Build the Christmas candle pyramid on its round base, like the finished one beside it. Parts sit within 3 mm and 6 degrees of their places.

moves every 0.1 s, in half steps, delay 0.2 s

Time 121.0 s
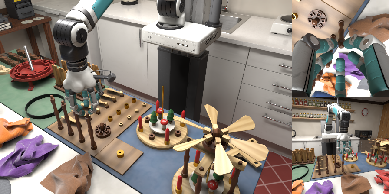C535 R447619404500600500414500450028t500478647i521494647m513518647r487517647l479493647e497523494

hold
R501522504
R499544504
R499566504
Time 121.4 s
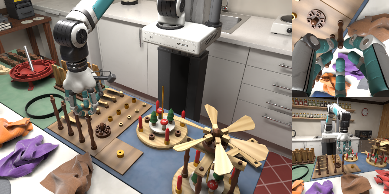C535 R447619404500600500414500450028t500478647i521494647m513518647r487517647l479493647e497523494

R501578504
R502582507
R500572506
R500552506
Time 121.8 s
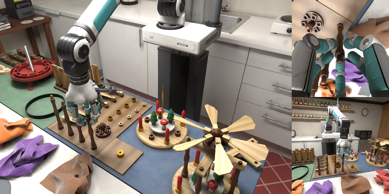C535 R447632404500600500414500450028t500478647i521494647m513518647r487517647l479493647e495528491

R501530504
R501510504
R503502505
hold
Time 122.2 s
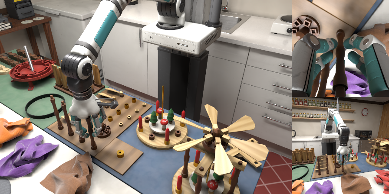C535 R447644404500600500414500450028t500478647i521494647m513518647r487517647l479493647e494533489

hold
Rt500502500i498500500m499498500r501499500l502501500
Rt500505500i495501500m497496500r503496500l505502500
Rm497496500
Rt500505500i495502500m497495500r503496500l505502500
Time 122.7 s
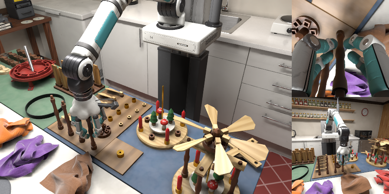C535 R447644404500600500414500450024t500480647i520494647m512517647r488516647l481494647e494533489

Rt500505500i495502500m497495500r503496500l506501500
Rt500505500i495502500m497495500r503496500l506501500
Rt500505500i494502500m496495500r503495500l506502500
Rt500504497i493502496m495494496r504494496l507502496
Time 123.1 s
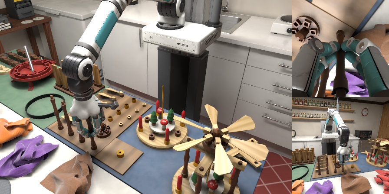C535 R447644404500600500414500450013t500486647i514496647m509512648r491512647l486495648e494533489

Rt500514491i481506487m488483486r512483487l520507486
Rt500522484i470509475m481474474r519475475l530510474
Rt500524483i468510473m480472472r520473473l533511472
R500500506500500500500m480473473
